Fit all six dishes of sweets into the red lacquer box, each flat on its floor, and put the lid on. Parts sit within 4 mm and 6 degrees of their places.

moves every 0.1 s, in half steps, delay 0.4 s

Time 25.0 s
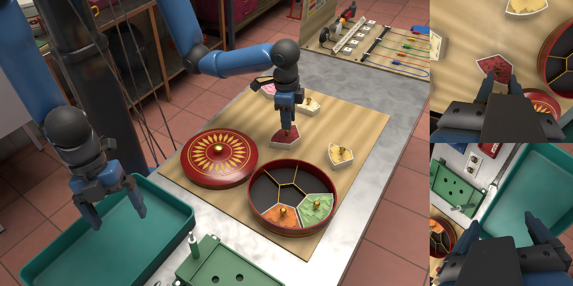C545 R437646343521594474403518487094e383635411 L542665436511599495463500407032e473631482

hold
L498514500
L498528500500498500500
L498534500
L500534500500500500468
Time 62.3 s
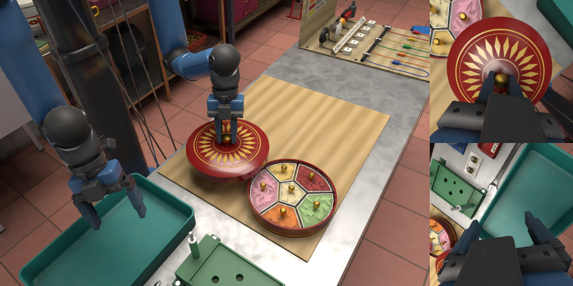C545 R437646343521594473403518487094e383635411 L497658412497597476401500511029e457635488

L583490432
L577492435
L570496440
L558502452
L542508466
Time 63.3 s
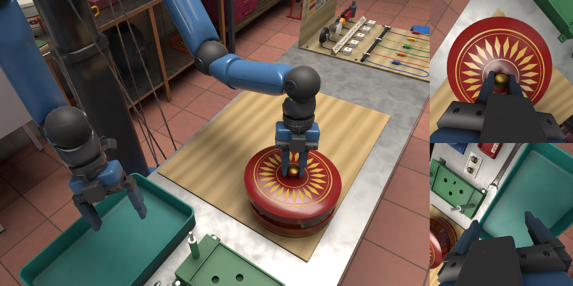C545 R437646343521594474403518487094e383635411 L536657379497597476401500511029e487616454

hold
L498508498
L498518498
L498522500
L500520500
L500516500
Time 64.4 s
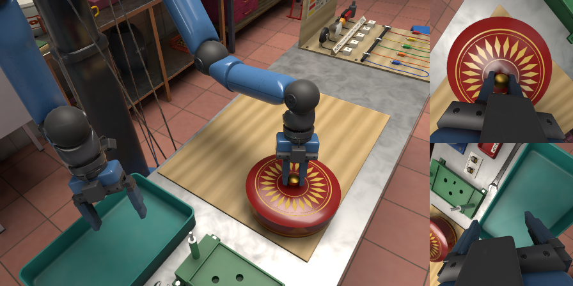C545 R437646343521594474403518487094e383635411 L536665378497597476401500511029e487616454

L500504500500500500519
hold
hold
L500502500
hold
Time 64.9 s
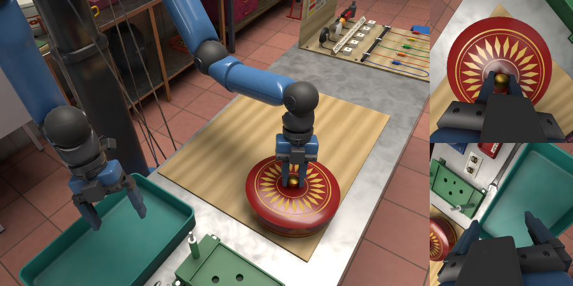C545 R437646343521594474403518487094e383635411 L536666378497597476401500511029e487616454

hold
hold
hold
L500488500
L500476502500500500532
L497460504
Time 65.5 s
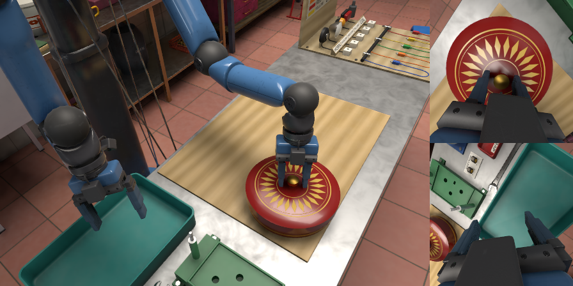C545 R437646343521594474403518487094e383635411 L536666378497597476401500511048e487616454

L495448507
L485442520
L477444531
L474454535
L479466529
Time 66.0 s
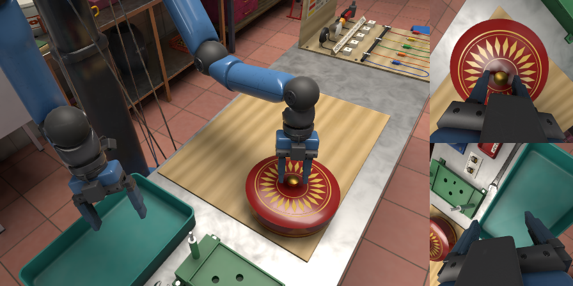C545 R437646343521594474403518487094e383635411 L536661379497597476401500511048e487616454

L487482516
hold
hold
L500500500
hold
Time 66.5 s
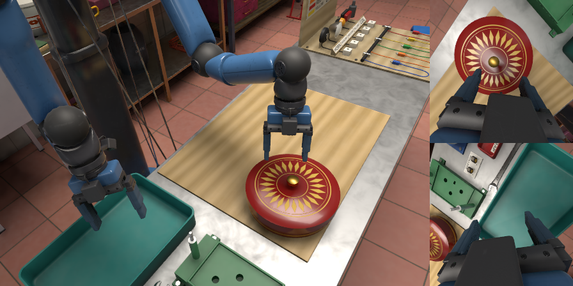C545 R437646343521594474403518487094e383635411 L530647386498597475401500511080e484619458

hold
hold
hold
hold
hold
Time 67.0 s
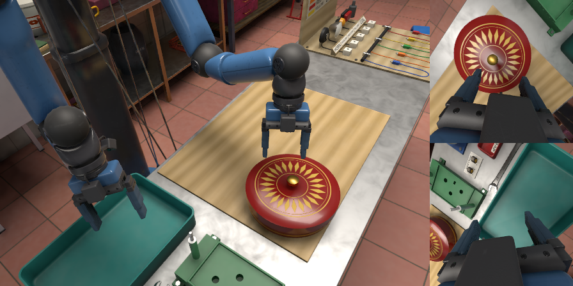C545 R437646343521594474403518487094e383635411 L530647387497597476401500511080e484619458

hold
hold
hold
hold
L500500500
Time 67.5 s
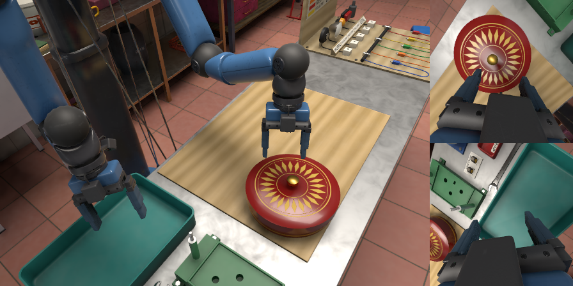C545 R437646343521594474403518487094e383635411 L530647386497597476401500511080e484619458

hold
hold
hold
hold
hold
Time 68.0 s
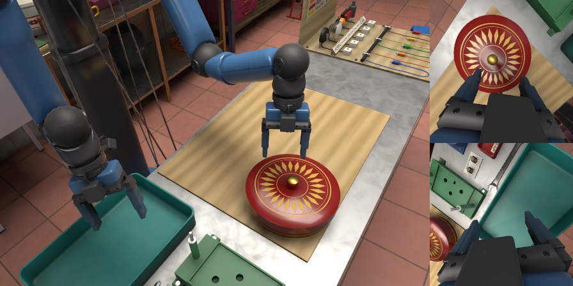C545 R437646343521594474403518487094e383635411 L530647387497597476401500511080e484619458

done
